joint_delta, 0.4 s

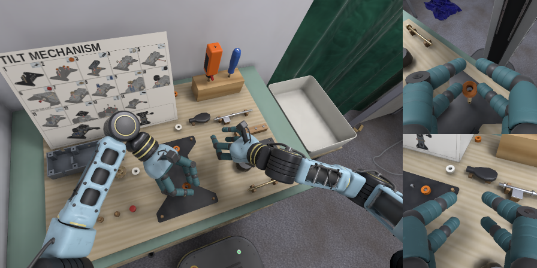R joints 32 31 -54 126 11 -78 136, 497 -38 111, 73 26 -63, 34 -94 0, 29, tips 19 -23 131, 19 22 131, -19 22 131, -19 -22 131. L joints 53 38 -52 87 118 -107 2, 383 108 142, -64 -53 -56, -64 77 0, 10, tips 19 14 130, 19 -12 130, -19 -17 131, -19 17 131. Torso joints 639. Base. Camera 253 182 692, 42 -25 -87, -33 -94 11

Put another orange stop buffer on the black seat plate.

R500500500500500500500501t500500500i500500500m500500500r500500500 L487498494490486506480499t500500500i500500500m500502499r500498499 B500500500
